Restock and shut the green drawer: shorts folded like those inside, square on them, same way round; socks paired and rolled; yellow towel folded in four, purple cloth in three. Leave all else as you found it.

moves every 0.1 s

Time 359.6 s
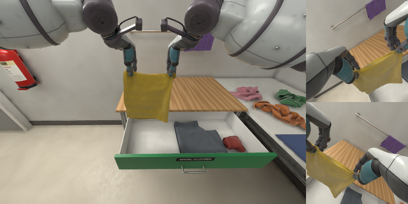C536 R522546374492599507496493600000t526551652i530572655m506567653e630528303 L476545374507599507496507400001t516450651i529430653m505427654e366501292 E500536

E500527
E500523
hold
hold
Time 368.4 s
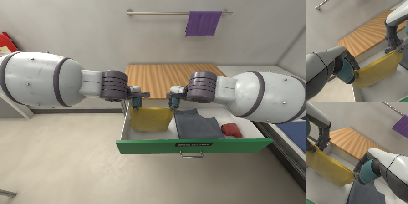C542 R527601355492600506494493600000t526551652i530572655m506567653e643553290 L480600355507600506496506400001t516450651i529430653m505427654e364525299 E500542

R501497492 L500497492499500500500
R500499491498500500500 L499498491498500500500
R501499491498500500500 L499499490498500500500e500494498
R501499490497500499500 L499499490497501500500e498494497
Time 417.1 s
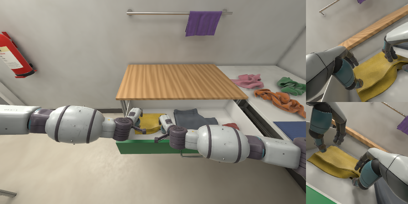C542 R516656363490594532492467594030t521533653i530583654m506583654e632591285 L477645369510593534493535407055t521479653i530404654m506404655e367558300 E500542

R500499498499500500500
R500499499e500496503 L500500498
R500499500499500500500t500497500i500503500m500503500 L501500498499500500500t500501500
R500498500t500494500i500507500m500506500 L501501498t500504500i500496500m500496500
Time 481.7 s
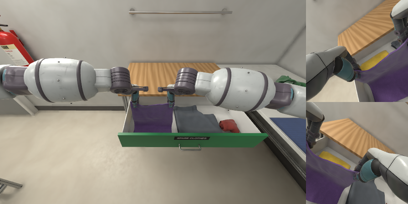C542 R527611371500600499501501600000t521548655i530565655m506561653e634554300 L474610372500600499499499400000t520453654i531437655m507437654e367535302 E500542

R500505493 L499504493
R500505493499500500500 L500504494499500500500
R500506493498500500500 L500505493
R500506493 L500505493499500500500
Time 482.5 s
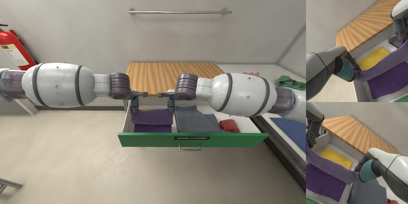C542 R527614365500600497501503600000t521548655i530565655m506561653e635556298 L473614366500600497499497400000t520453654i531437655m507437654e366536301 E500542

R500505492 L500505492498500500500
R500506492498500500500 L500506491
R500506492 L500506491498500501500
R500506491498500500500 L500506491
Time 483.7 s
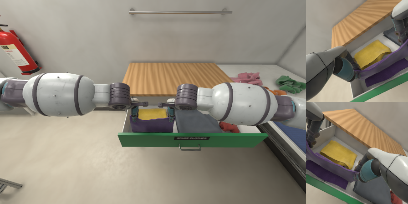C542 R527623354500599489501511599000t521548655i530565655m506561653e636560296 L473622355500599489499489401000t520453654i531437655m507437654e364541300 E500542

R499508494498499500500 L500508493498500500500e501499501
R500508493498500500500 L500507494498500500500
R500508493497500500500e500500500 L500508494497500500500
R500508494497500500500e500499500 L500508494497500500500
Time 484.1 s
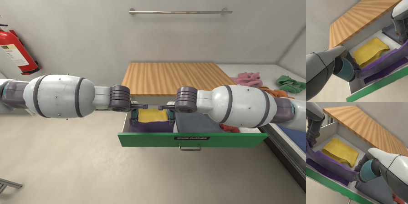C542 R527626351500599486500514599000t521548655i530565655m506561653e636561296 L473626352500599486499486401000t520453654i531437655m507437654e364541300 E500542

R500509495497500500500 L500509494498500500500
R500509494 L500509494498500500500
R500508495498500500500 L500509494497500500500
R500509494497500500500 L500509494
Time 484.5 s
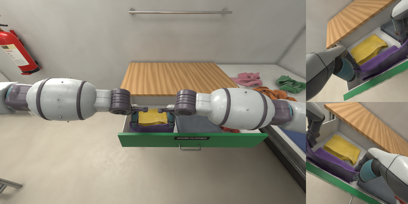C542 R527630349500598482501518598000t521548655i530565655m506561653e636562295 L473629349500598482499482402000t520453654i531437655m507437654e365543300 E500542

R500510495 L500509495498500500500
R500509495498500500500 L500509495497500500500
R500505497
L500502499
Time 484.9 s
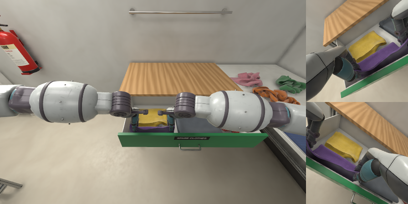C542 R527634347500598479501521598000t521548655i530565655m506561653e636564295 L473633347500598479499479402000t520453654i531437655m507437654e365545300 E500542

hold
hold
R500500500
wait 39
R500503502497500500500 L500503502498500500500
R500506504495500500500 L500506504495500500500
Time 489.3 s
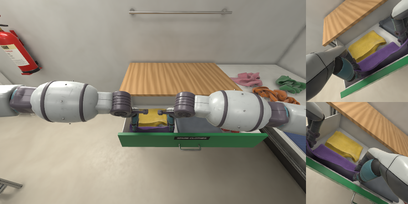C542 R527634347500597477501523597000t521548655i530565655m506561653e636564296 L473634348500597477499477403000t520453654i531437655m507437654e365545301 E500542

R500508505494500500500 L500507505494500500500
R500508505494500500500 L500507505494500500500
R500507505495500500500 L500507505495500500500
R500506505495500500500 L500507505495500500500
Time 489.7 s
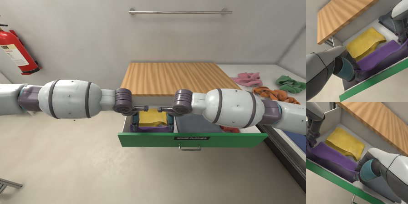C542 R527638349500595469500531595000t521548655i530564655m506561653e634565297 L473637349500595469499469405000t520453654i531437655m507437654e367546302 E500542

R500507505494500500500e495498505 L500507504494500500500e506499506
R500507505494500500500 L500507505494500500500
R500507506495500500500 L500507505495500500500
R501508505495500500500 L500508505495500500500
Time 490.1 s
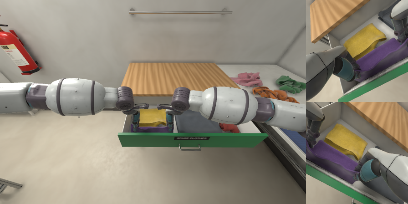C542 R527640350500592462500538592000t521548655i530564655m506561653e631565299 L473639351500593462499462407000t520453654i531438655m507437654e370546305 E500542

R500507504495500500500 L500508505495500500500
R500507505496500500500 L500507504496500500500
R500508505496500500500 L500507504496500500500
R501508504496500500500 L500507504496500500500
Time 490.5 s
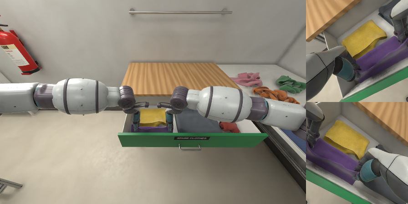C542 R527644352500589455500545589000t521548655i530564655m506561653e629566301 L473643352500589455499455411000t520453654i531438655m507437654e372548306 E500542

R501507505497500500500 L500507505497500500500
R500507505497500500500 L500507505497500500500
R500507505496500500500 L500507505496500500500
R500507505496500500500 L500507505496500500500
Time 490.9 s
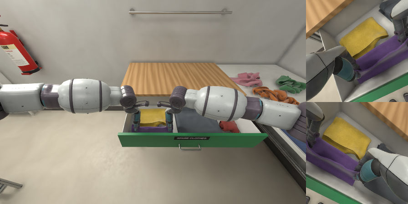C542 R527647354500587450500550587000t521548655i530564655m506561653e627568302 L473646354500587450499450413000t520453654i531438655m507437654e374550308 E500542

R500507505497501500500 L500507505497500500500
R500507505497500500500 L500507505497500500500e507500505
R500506505497500500500 L500506505497500500500e507500505
R500506505497500500500 L500505506497500500500
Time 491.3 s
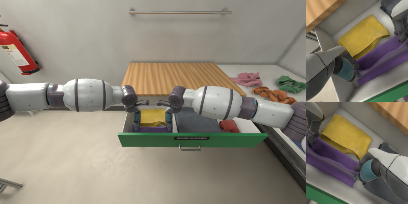C542 R527649356499584446501554584000t521548655i530564655m506561653e625569304 L473649356500584446499446416000t520453654i531438655m507437654e377551310 E500542

R500506506498500500500 L500506505
R500505506498500500500 L499506506498500500500
R500505506498500500500 L499506505497500500500
R500505505498500500500 L500505506
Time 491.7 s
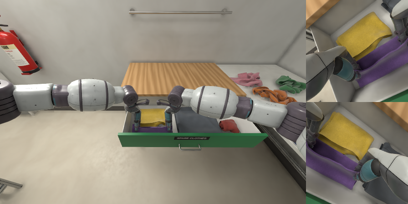C542 R527652358499582443500557582000t521548655i530564655m506561653e622570305 L473651359500582443499443418000t520453654i531438655m507437654e379553311 E500542

R500505506498500500500 L501505506498500500500
R500505506498500500500 L500505506498500500500
R500505506498500500500 L500505506498500500500
R500505505498500500500e494499505 L500504506498500500500
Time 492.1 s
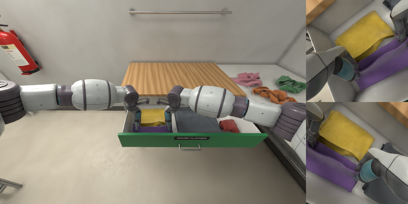C542 R527654361499580441500559580000t521548655i530564655m506561653e620572306 L473653361500580441499441420000t520453654i531438655m507437654e381554312 E500542

R501503504 L500503503
hold
R500500500500500500500
L500499500
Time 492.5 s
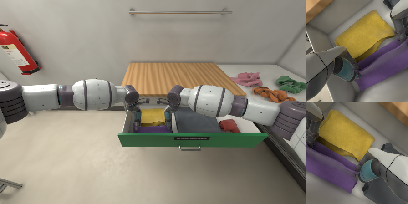C542 R527654361499580440500560580000t521548655i530564655m506561653e619571307 L473653362500580440499440420000t520453654i531438655m507437654e382555313 E500542

hold
R500500500
R500500501499500500500 L500500501499500500500
R500500502498500500500 L500501503498500500500
R500501504497500500500 L500501504497501500500
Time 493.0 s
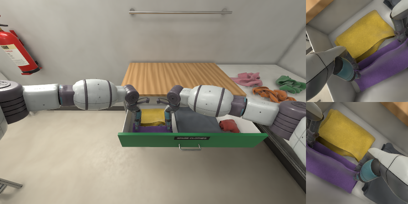C542 R527654362499579439500561579000t521548655i530564655m506561653e619571308 L473653362500579439499439421000t520453654i531438655m507437654e383555313 E500542

R500501505497500500500 L500501504496500500500
R500501504497500500500 L500501504497500501500
R500500504497500500500 L500502504497500501500
R500500503497500500500t504536485i499478490m501493497 L500501503498500500500t505466485i497521490m500508495
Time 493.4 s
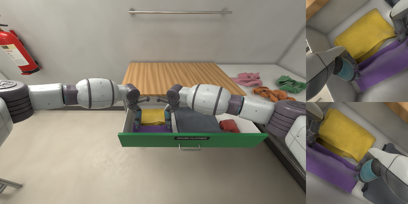C542 R527654363499577436500564577000t521548655i530564655m506561653e616572309 L473654363499577436499436423000t520453654i531438655m507437654e385556314 E500542

Rt503521492i500490495m500500499 L500500501t503479492i498508496m499502498
R500499499t501508497i500498498m500503501 L500499499t501492498i498499499m499498500
R500498498t501499498i500504499m500508501 L500499498t501502499i499491500m499493501
R500498497t500502499i499500499m500504502 L500498497t502499499i499496499m500496501
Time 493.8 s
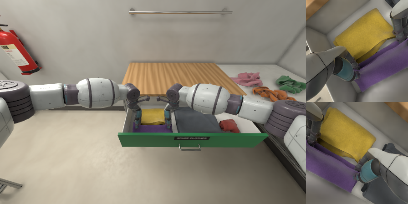C542 R527654363499575434500566575000t521548654i530567655m506564653e616572309 L473654364500576435499435424000t519452654i530434655m506434654e385556314 E500542

R500498497t501499499i500502499m500506501 L500498497t503503499i500494499m500494501
R500498498m500503500 L500498498t501501500i500498499m500498500
R500498499t501495499i500505499m500505500 L500498498t500505500i500495500m500496500
R500498498t501497500i500503500m500502500 L499498498i500498501
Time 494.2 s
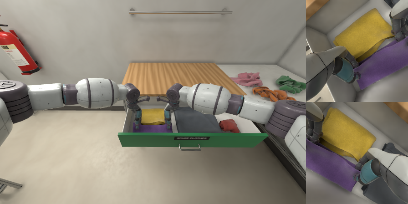C542 R527653362499575434500566575004t522546653i530570654m506571654e616571309 L473653363499576435499435424006t522455653i530428654m506428655e385556314 E500542

R500498498t500495500i500505500m500504500 L499498498t500507500i500495501m500495500
R500498498t500493501i500506501m500506500 Lt500508500i500493500m500492500
Rt500491500i500508500m500508500
hold
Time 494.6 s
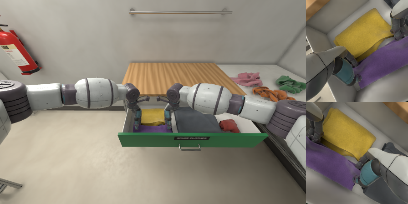C542 R527653362499575434500566575018t522539653i530578655m506577655e617571309 L473652362499576435499435424022t521463653i530421654m506420655e384555314 E500542

Ri500503500
hold
hold
hold
R500500503 L500499502
